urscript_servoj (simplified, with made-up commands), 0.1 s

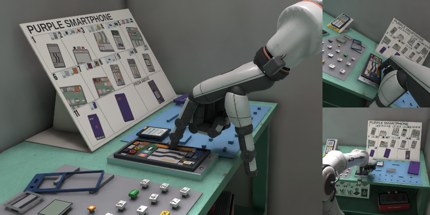R joints 2 -17 134 1 23 -7, 536 17 785, 11 8 -99, 99 -9 11, 101, tips 21 -16 175, 22 152 175, 8 61 105, -14 57 94, -30 55 85. Torso joints 238. Base. Camera 281 654 1098, 47 -83 -30, -88 -47 -5
servoj([0.0428, -0.3033, 2.3460, 0.0128, 0.3999, -0.1152])
rq_move(66)
set_thumb([0.021, -0.016, 0.175])
set_index([0.022, 0.152, 0.175])
set_middle([0.008, 0.061, 0.105])
set_ring([-0.014, 0.057, 0.094])
set_little([-0.030, 0.055, 0.085])
set_torso([0.238])
set_base([0.000, 0.000, 0.0000])

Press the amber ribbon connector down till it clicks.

servoj([0.0448, -0.2577, 2.2745, -0.0462, 0.5387, -0.1232])
rq_move(70)
set_index([0.021, 0.146, 0.177])
set_middle([0.009, 0.061, 0.104])
set_little([-0.031, 0.056, 0.084])
